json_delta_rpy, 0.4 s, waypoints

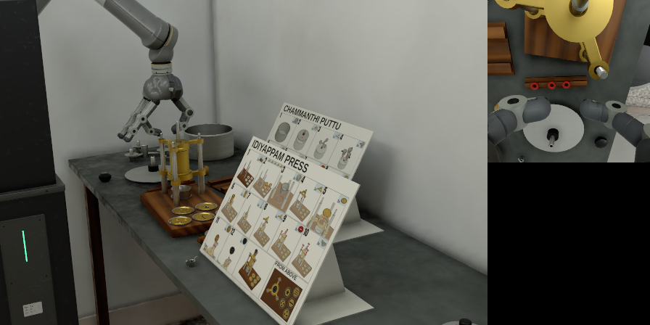R 5 -442 971, 0 0 -100, -5 100 0, 31, tips 0 -32 157, 30 125 157, 0 22 160, -30 121 161. Base. Camera -1775 181 1437, 86 -42 -29, -45 -89 -3

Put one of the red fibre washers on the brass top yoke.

{"arm": {"position": {"x": 25.3, "y": 0.1, "z": -30.6}, "rotation": {"roll": -0.4, "pitch": 0.0, "yaw": -20.9}, "grip": 0.14, "thumb": {"thumb_x": 0.0, "thumb_y": 6.5, "thumb_z": -0.7}, "index": {"index_x": 0.0, "index_y": -3.0, "index_z": 2.0}, "middle": {"middle_x": 0.0, "middle_y": -6.2, "middle_z": -2.0}, "ring": {"ring_x": 0.0, "ring_y": 2.0, "ring_z": -2.0}}, "base": {"forward": 0.2, "left": 0.0, "turn_left": 0.0}}
